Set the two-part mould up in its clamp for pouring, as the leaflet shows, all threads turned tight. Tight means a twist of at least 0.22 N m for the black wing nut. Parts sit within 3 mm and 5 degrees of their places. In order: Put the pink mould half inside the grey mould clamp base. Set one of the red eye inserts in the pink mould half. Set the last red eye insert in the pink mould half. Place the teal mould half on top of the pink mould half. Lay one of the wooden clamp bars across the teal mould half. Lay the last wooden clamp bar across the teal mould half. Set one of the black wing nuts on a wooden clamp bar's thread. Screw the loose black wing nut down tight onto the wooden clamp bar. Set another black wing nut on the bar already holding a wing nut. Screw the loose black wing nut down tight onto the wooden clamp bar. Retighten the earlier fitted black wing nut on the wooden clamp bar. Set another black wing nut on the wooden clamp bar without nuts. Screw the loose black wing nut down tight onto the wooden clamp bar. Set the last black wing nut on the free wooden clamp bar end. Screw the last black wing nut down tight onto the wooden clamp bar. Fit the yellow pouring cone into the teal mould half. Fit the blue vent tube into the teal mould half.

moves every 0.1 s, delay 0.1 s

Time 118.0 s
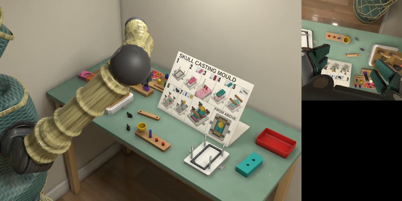C537 R486738601500600500432500574112e487649485

hold
B500500505
B500500518
R499500501 B500500536
R499500503 B500500551
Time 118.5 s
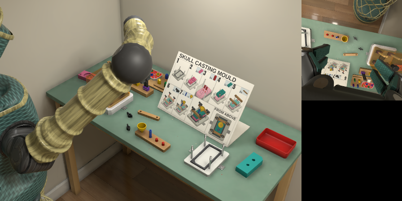C537 R483738606500600500430500571112e488650488

B500500562
R499500502 B500500566
B500500565
R499500500 B500500559
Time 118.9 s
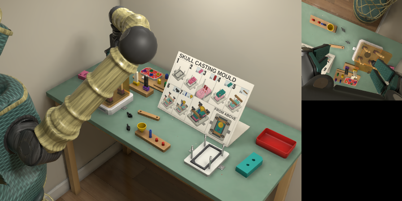C537 R466738630500600500418500557112e492649513

B500500547
B500500531
R501499498 B500500514
hold
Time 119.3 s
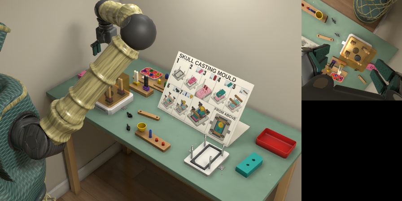C537 R451738643500600500412500547112e491649533

R501499498
hold
hold
hold
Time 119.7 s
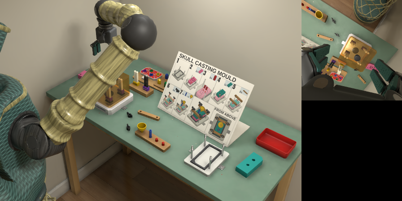C537 R452738643500600500412500547112e492649533

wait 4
R498495502500502500500
R496491506500505500500
R493489511500508500500
R490491516500512500500
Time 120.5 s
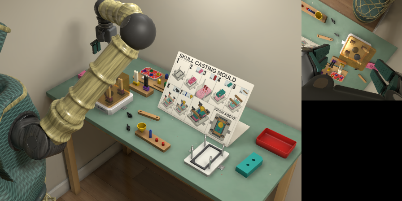C537 R451736644500600500413500550112e490648534

R486500523500517500500
R482511529500522500500e475490532
R479521536500526500500e471492541
R477527540500529500466e466493547
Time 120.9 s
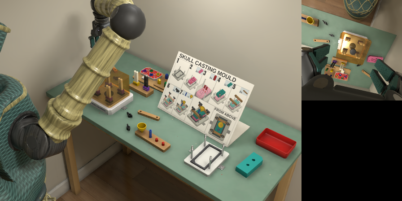C537 R446736653500600500428500569112e481644544

R475529541501531500500e462495549
R474530541501532500500e460499549
R475530541501531500500e460503548
R476532541501531500500e460506547
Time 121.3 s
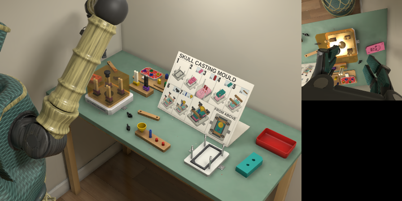C537 R436748670500600499466501594078e465642565

R477534539501530500500e461509546
R478537536501528500500e463513544
R480542532501526500500e466517542
R483546529501524500500e470520540
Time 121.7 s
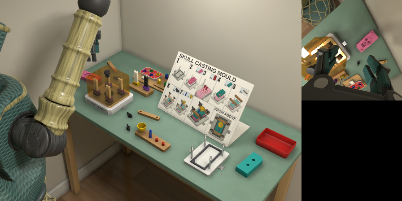C537 R426762687500600499509501600078e449646585

R485548526501522500500e473523538
R487547523501520500500e475524535
R489543520501518500500e478523530
R490536517501514500500e482521525
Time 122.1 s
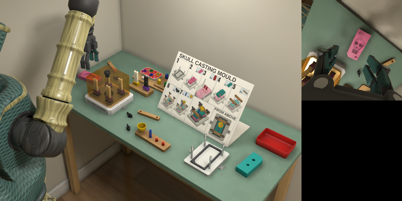C537 R419782699500600499542501591078e437656602

R492527512501508500500e489517518
R495519508e494513512
R498511505e498508507
R499506503e499505504
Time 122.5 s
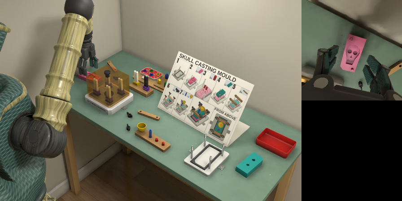C537 R416795704500600500554500584078e431664610

Re499501502
hold
hold
hold
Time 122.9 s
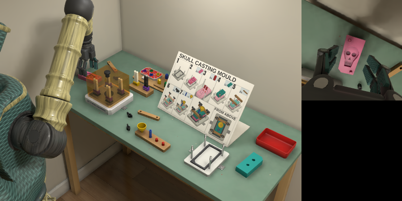C537 R416796705500600500554500584078e431665611

R501503498
R502506497
R503511497500499500500
R502515497
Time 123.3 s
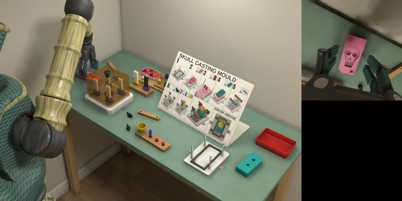C537 R416798704500600500554500584078e431665612

R501515498
R500512499
R500508500e502505503
R500504500e502504502
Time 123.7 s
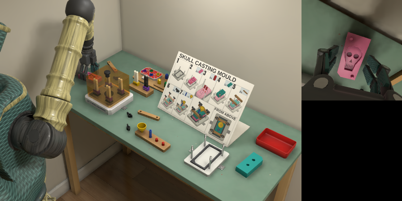C537 R417804704500600500553500585078e431667613

R500501500e501501501
hold
R499500500500500500467
hold
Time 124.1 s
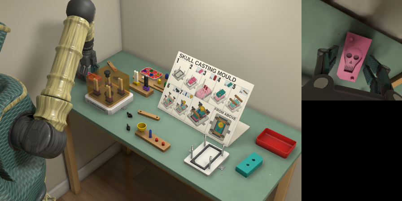C537 R417805704500600500553500585078e432668614

hold
hold
hold
hold
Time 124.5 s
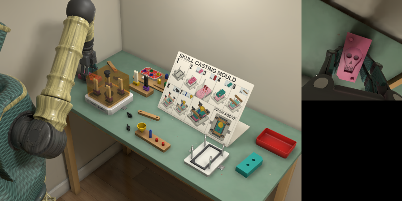C537 R417805704500600500553500585055e432668614

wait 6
R500494500
R501487499500501500500
R503476496500502500500
R505465493500503500500e503480482
R507455491500504500500e504475477
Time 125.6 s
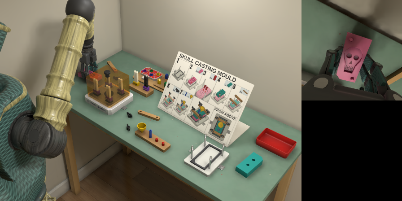C537 R417800703500600500554500584055e432665612

R509448490500505500500e504472473
R510445489500506500500e503471472
R511445489499506500500e502473471
R512446488499506500500e502474471
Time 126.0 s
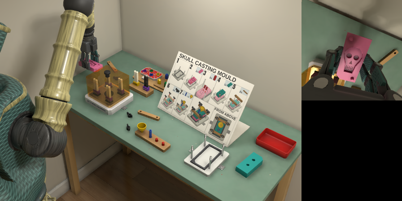C537 R421779699500600501560500580055e433653600

R514450485500507500500e503476470
R518459481500508500500e504478470
R522470477499508500500e506481472
R528481471499510500500e509482471
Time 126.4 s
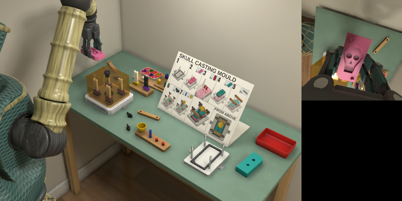C537 R427759692500600501568500574055e434643587

R534490464500512500500e510483469
R538496460500513500500e511484467
R539499459500513500500e511486469
R539501459499514500500e511487470
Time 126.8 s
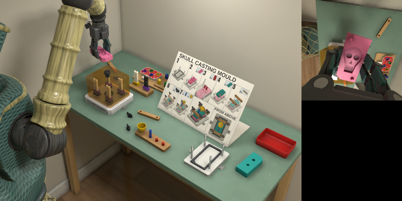C537 R441753678499600501579500561055e439635574

R538501459499514499500e510489471
R538501459499513499500
R538501459500513500500
R539502460500513500500e509492473
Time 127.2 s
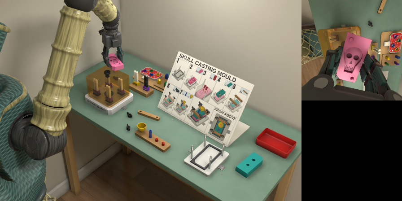C537 R457754660500600500590500544055e444630560

R539503460499513499500e509494474
R539504460499513499500e508495476
R538506459499513500500e507496477
R538506459500513500500e507496479
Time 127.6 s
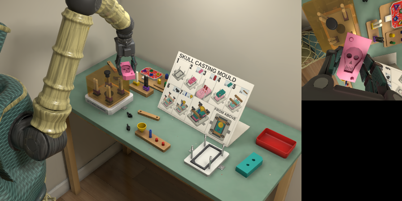C537 R474756643500600500597500526055e448627548

R538507460500513499500e499495486
R538507460499513499500e490495493
R538508460499513499500e485496501
R538507460499513499500e484496505
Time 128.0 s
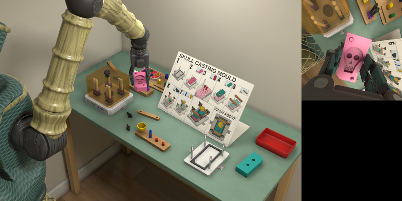C537 R490759625499600501600501506055e449625541

R539506460500513499500e490497505
R539507460500513499500e494500506
R538507460499513499500e499502507
R538507460499513499500e505503504
